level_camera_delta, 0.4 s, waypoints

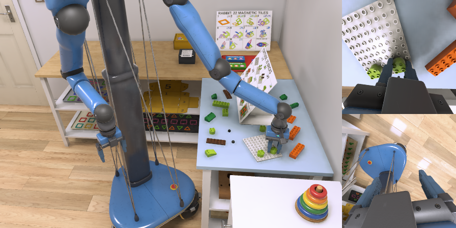R -299 892 907, 0 100 0, -83 0 -55, 94. L 435 969 973, 0 100 0, 96 0 -28, 30. Base. Camera 1756, -3 60 80, 100 5 0

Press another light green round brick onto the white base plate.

R500500500 L499512501501500501470 B500500500
